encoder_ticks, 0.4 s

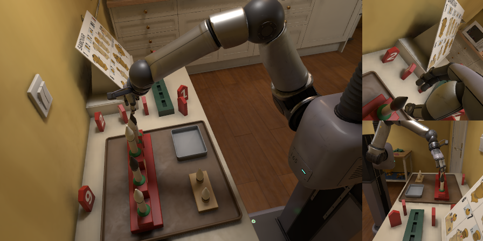R joints 154 -2 -11 93 -39 -45 97, 545 -305 197, 17 -1 -99, 21 -98 4, 33, tips 13 17 104, 20 62 105, 5 63 105, -9 34 56. Torso joints 689. Base. Camera 471 297 666, -10 -72 -68, -98 20 -6
3797,2023,1919,3111,1602,1536,3151,33,13,17,104,20,62,105,5,63,105,-9,34,56,689,0,0,2048

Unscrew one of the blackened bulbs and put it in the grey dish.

3670,2017,1909,2901,1713,1270,3202,33,13,17,104,20,63,105,5,62,106,-9,34,56,689,0,0,2048
